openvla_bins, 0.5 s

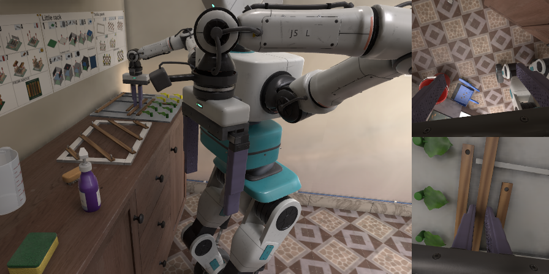R -361 -170 1528, -4 91 42, -99 -9 10, 17. L 6 85 512, -4 91 42, -50 -38 78, 128. Base. Camera 529, 4 -91 -42

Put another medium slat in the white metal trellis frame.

128 111 116 128 130 129 0 128 128 128 128 128 128 255 128 128 128
